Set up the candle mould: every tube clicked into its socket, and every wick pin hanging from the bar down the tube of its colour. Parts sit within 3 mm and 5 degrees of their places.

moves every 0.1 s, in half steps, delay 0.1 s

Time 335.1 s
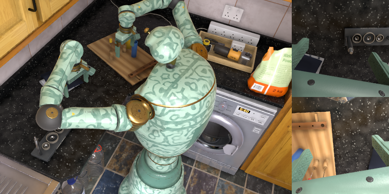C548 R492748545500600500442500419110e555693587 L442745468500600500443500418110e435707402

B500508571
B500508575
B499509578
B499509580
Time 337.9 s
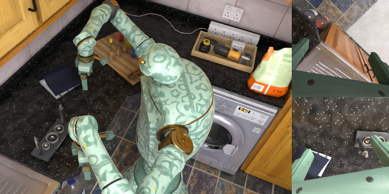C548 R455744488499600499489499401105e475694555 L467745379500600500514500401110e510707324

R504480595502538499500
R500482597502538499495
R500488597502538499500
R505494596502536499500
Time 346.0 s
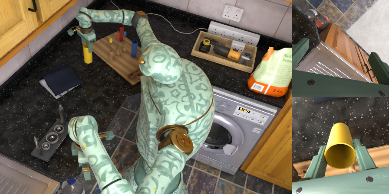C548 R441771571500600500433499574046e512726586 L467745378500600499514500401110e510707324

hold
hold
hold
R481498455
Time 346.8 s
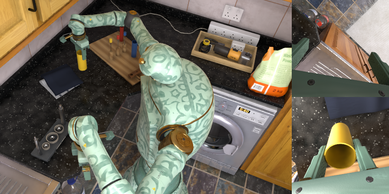C548 R433771554501600501435500576046e501724583 L467745378500600499514500401110e510707324

R461498400498504501500
R460498398500504500500
R460500398500504500500
R462498397499504503500
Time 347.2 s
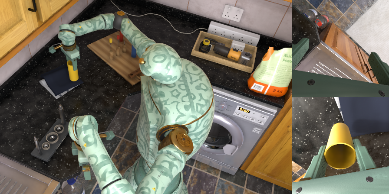C548 R424771529501600501437500578046e482721572 L467745379500600499514499401110e510707324

R463498399499504503500
R465498398498504501500
R466500397500504500500
R466500397500504500500
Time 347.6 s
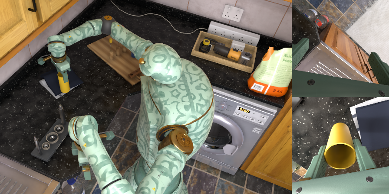C548 R417771510501600500439500580046e471721562 L467745379500600499514499401110e510707324

R468498396499504503500
R470500395499504503500
R474500395499504503500
R479502395498504501500
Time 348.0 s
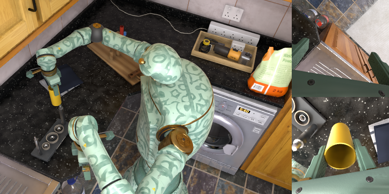C548 R411772487501600501442500581046e459721544 L467745379500600499514499401110e510707324

R485502393500504500500
R497504394501504502500
R508508397499504503500
R511514406498504501500
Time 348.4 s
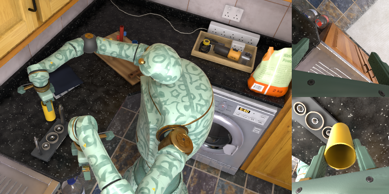C548 R409773464501600501445500583046e452721523 L467745378500600499514499401110e510707324

R512522420498504501500
R508530442
R506536462
R503534482
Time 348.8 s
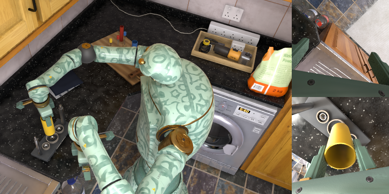C548 R411780447501600500447500585046e451726508 L467745378500600499514500401110e510707324

R502528496
R503514501
hold
hold
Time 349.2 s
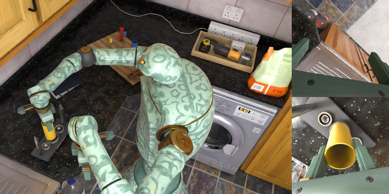C548 R411783447500600500446500584046e451728507 L467745378500600500514500401110e510707324

hold
hold
R501498502
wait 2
R503500501
R505502501
R508504502
R508504502
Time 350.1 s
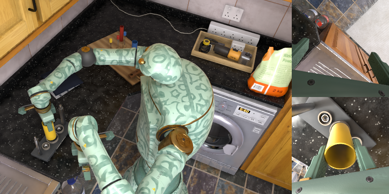C548 R412784447500600500446500584046e451728508 L467745378500600500514500401110e510707324

R504508500
R502512499
R502516499
R501516502
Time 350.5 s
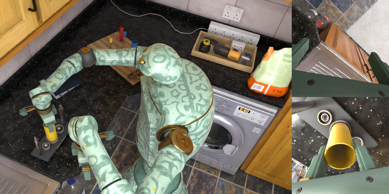C548 R413787447501600500446500584046e451730508 L467745378500600500514500401110e510707324

R501518502
R501518502
R503524501
R503530501
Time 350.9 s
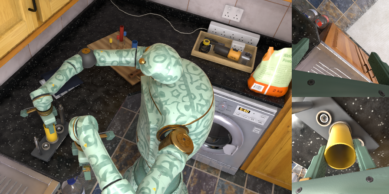C548 R413788447500600500447500585046e451731508 L468745379500600499514500401110e510707324

R501532502502500499500
hold
hold
R501512502502500499500
R501498502500502500500
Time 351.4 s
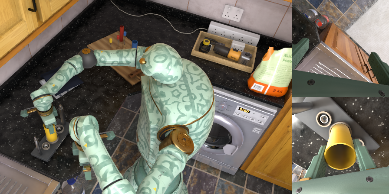C548 R412789447499600500447500585046e451732508 L468745379500600500514500401110e510707324

R500494500
hold
hold
hold
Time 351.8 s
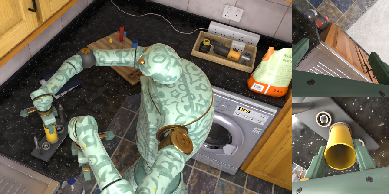C548 R412789447499600500447500585046e451731509 L467745378500600500514500401110e510707324

R500498500500500500500
hold
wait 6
R500498500500500500510
hold
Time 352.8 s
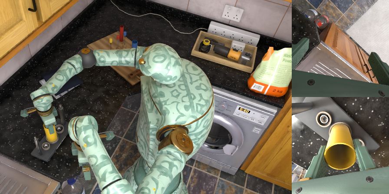C548 R412789447499600500447500585049e451731509 L467745378500600500514500401110e510707324

hold
R503478501
R503442501
R508422518
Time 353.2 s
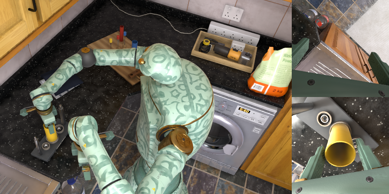C548 R412785447499600500448500585056e451730509 L467745378500600500514500401110e510707324

R520426544
R532442572
R540456590
R545468599501502497500
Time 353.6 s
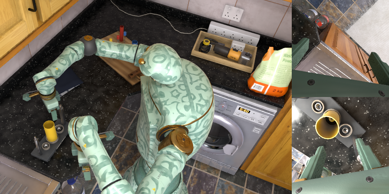C548 R418770460498600499447500585056e453720525 L467745378500600500514500401110e510707324

R547476602
R547482602
R546484605
R546484605
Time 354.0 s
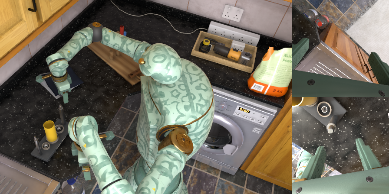C548 R427766479499600499448500585056e458718542 L467745378500600500514500401110e510707324

R548486604501500497503
R548486604
R546488605502502499500
R546488605
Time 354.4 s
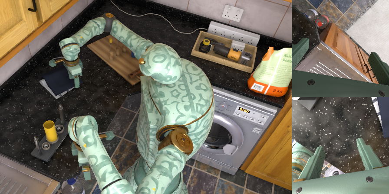C548 R436763502499600499448500586059e471717562 L467745378500600500514500401110e510707324

R546488605
R545488603
R545490603501500497500
R548492604
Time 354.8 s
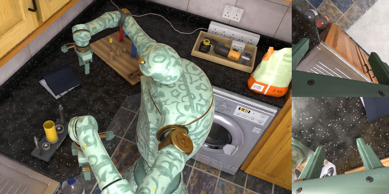C548 R447760527499600499449500586059e495720580 L467745379500600500514500401110e510707324

R550492603
R551494602
R554496603
R558498601502502499500
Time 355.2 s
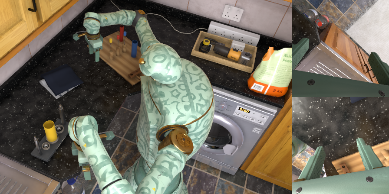C548 R456759546499600499449500586059e510724586 L467745379500600500514500401110e510707324

R558500598
R562504596
R565506594e599496496 Le500500500
R570508594e602478490
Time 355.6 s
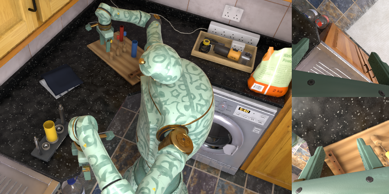C548 R468759566499600499450500586059e530731588 L467745379500600500514500401110e510707324

R572510593502500499503e597476484
R571512588
R574514585502502499500
R575518584
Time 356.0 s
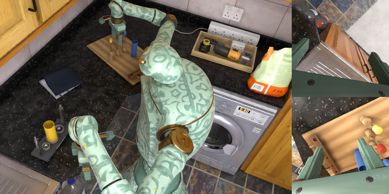C548 R485762588499600500450500587062e555727584 L467745379500600500514500401110e510707324

R574520582e561500474
R573526578e549504477
R568530574e541504479
R560536565e528508484
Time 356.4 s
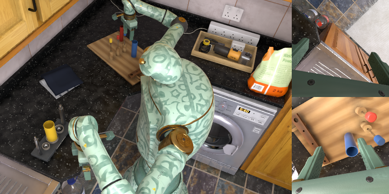C548 R501768605500600500450500587062e567727579 L467745379500600500514500401110e510707324

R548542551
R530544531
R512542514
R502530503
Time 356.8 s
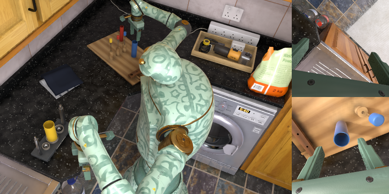C548 R508776613500600500450500587062e570729577 L467745379500600499514500401110e510707324

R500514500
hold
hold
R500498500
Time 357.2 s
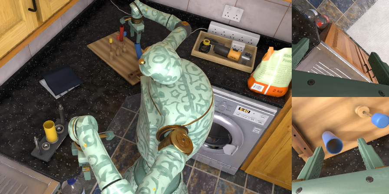C548 R508779613500600500450500587062e570731577 L467745379500600499514500401110e510707324

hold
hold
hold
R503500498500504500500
